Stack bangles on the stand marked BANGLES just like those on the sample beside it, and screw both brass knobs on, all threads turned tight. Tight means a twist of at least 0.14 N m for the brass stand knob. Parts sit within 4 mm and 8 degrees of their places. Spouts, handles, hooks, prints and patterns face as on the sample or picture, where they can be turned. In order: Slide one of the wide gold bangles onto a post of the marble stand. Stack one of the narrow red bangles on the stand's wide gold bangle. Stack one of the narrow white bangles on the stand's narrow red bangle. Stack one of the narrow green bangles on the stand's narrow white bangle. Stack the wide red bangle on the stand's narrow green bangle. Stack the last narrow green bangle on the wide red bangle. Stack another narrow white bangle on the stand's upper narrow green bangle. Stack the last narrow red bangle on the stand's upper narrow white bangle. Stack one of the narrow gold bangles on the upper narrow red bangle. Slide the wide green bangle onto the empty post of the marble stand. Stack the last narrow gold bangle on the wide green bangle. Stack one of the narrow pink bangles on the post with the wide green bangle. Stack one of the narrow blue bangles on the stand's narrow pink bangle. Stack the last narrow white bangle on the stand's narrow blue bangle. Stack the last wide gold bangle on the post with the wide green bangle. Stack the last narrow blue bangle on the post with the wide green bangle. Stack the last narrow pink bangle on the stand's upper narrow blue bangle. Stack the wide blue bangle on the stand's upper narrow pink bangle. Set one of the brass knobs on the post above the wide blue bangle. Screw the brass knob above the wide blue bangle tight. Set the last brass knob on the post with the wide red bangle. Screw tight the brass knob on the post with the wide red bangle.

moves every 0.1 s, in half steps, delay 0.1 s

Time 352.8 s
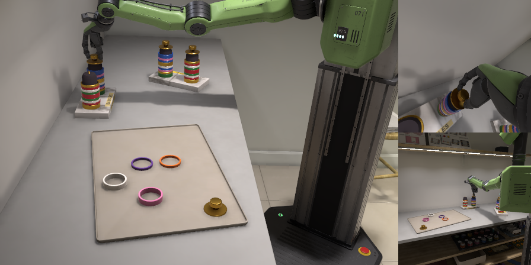C528 R417624617500600500441500581005t500532624i530559625m507545569r490541562e505586608

Rt515512499i493487496
Rt515512498i493488495
Rt516512497
Rt516513497i492487494
Rt517514496
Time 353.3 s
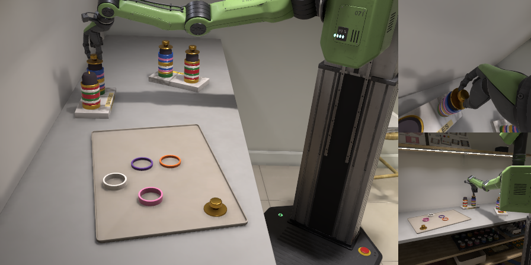C528 R417624617500600500441500580006t501531624i527560625m507545569r490541562e505586608

Rt518515496i494486494
Rt519516495i495486494
Rt519517495i495485494
hold
Rt513514497i498487496
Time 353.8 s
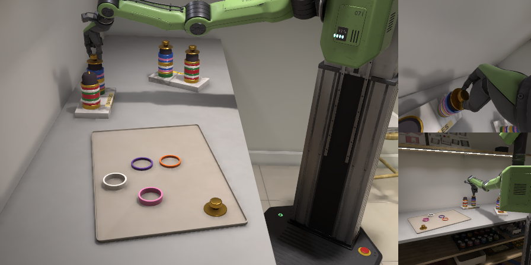C528 R417624617500600500440500580011t504529623i518563625m507545569r490541562e505586609

Rt510504499i499498499
Rt509495500i499507500
Ri499507500
R501500496t507497500
hold
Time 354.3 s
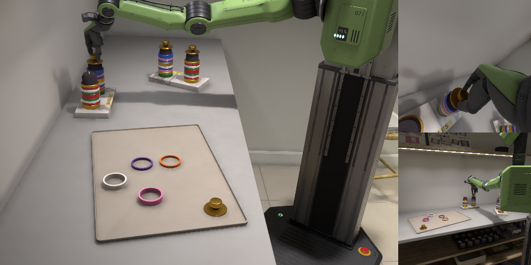C528 R417624617500600500441500581019t514523624i515569625m507545569r490541562e505586609

hold
hold
R500500500m500499501r500500501
Rm500499504r500499504
Rt499500501m500499504r500499504
R500494500t499496501i500505501m500499504
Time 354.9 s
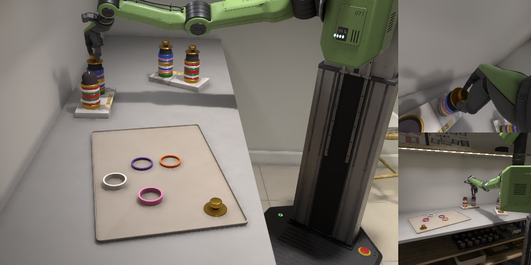C528 R417624617500600500441500581020t516523624i515570625m507544572r490540564e505586608

R500478500500498500500i500505500m500500502
R500464498500494500500t500497500
R504458493504490499500
R508460481507484497500
R515468460508478492500
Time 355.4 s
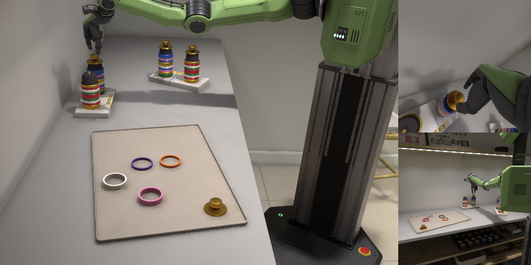C528 R418616616501600502436499577026t515519624i515575625m507544574r490540566e505585609

R523478438509472488500
R531490419509468486500
R537500410506468483500
R542508407505468481500
R545512406503470480500
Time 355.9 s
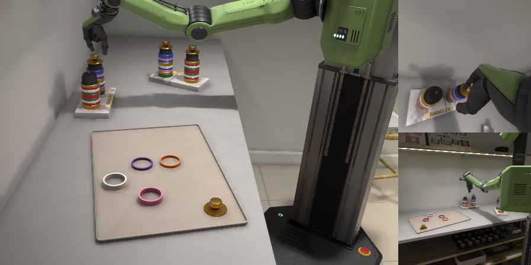C528 R426613596512599511418503557026t515519624i515575625m507544574r490540566e506589604

R547516404501470480500
R548518402500468482500
R548520402500468484500
R549520405500468484500
R551520405498468483500
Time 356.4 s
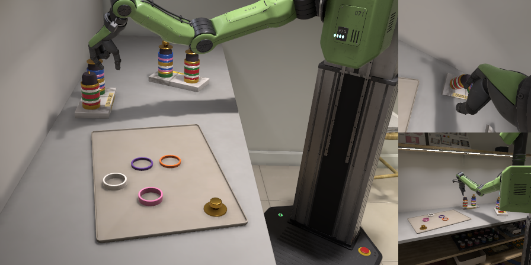C528 R440618570524595518406518530026t515519624i515575625m507544574r490540566e508596592

R551520405497468485500
R553520406496468489500
R555520406496468489500
R555520406496468491500
R555518406494468492500
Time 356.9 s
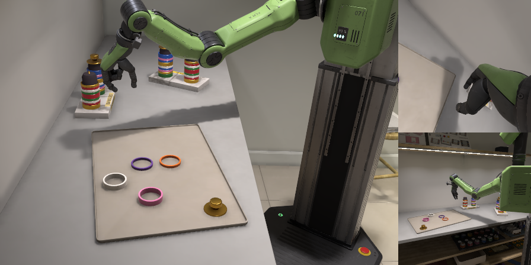C528 R455623545529593524405530500026t515519624i515575625m507544574r490540566e514602578

R557518406494468492500
R559518407494466492500
R560518409493466494500
R562518410491468496500
R562516410490468498500
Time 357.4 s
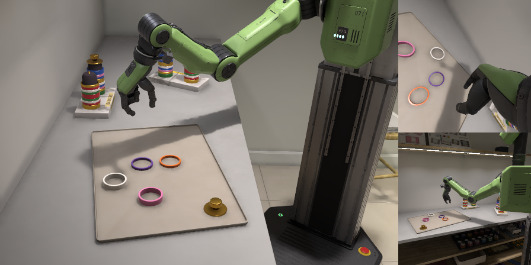C528 R471629520526593528412534468026t515519624i515575625m507544574r490540566e523608564

R562516410490468498500
R564518410488470499500
R566518411487470501500
R568516413485470503500
R568516413485470503500
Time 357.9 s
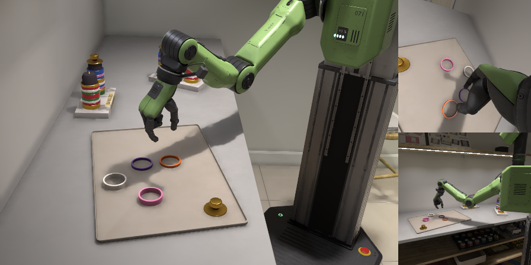C528 R488634496518595524426530440026t515519624i515575625m507544574r490540566e534612552

R569518416483470504500
R569520416483472504500
R571522418480472506500
R568524419480472508500
R564528429480474508500
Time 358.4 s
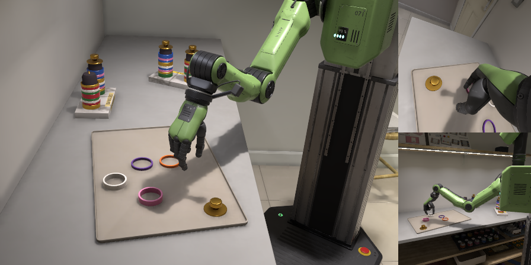C528 R506639473508599512445515418026t515519624i515575625m507544574r490540566e548617544

R555532441481478510500
R538532460486484509500
R522524478490490506500
R510512492
hold
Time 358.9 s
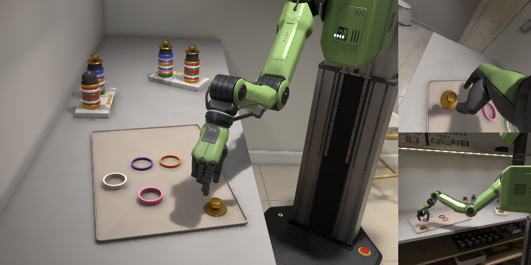C528 R516647461500600500459500409026t515519624i515575625m507544574r490540566e559622543

R500500500500500500500
hold
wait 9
R510514494500496500500
R519528490500494500500
R516536492500494500500
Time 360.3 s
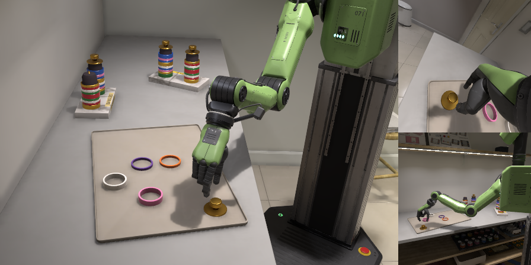C528 R517648460500600500460500408026t515519624i515575625m507544574r490540566e560622543

R509536496
R504532499
R502526500
R500516500
hold
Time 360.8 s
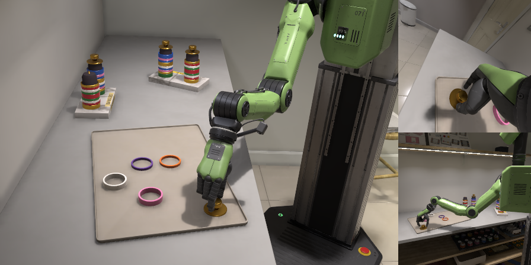C528 R519656459500600500462500407026t515519624i515575625m507544574r490540566e562624544

hold
hold
Rt500506500i500496500
hold
Rt500506500i500496500
Rt500504500i500496500
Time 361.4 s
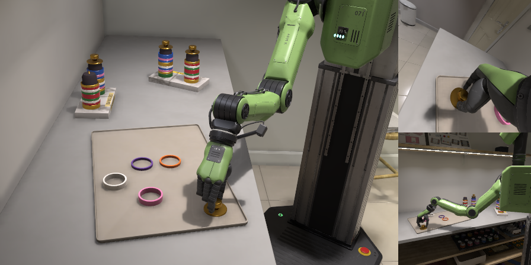C528 R519657459500600500462500408020t515524624i515572625m507544574r490540566e562624544

Rt500504500i500496500
Rt500504500i500496500
Rt500505500i500496500
Rt500502500i500498500
Rt500506498i501494499m500499498r500500499
Rt501510497i502490498m500500497r500500497
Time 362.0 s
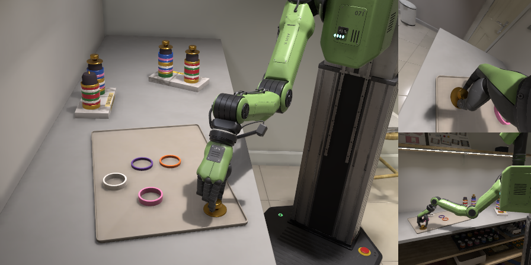C528 R519657459500600500462500408014t515527625i515568626m507544574r490540566e562624544

Rt501511497i502489497m500500497
Rt501512497i501488497m500500497r500500497
Rm500500497r500500497
Ri501489497m500500497
Rm500500497r500500497
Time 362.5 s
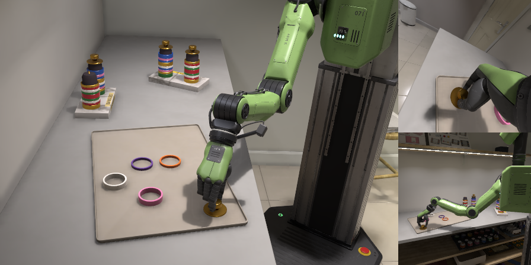C528 R519657459500600500462500408013t515528624i515567625m507544569r490540561e562624544

R500490500
R500470500m500500497r500501497
R492452508498506500500
R478446526497516495500m500500497
R460448546497526493500m500501498r500501499
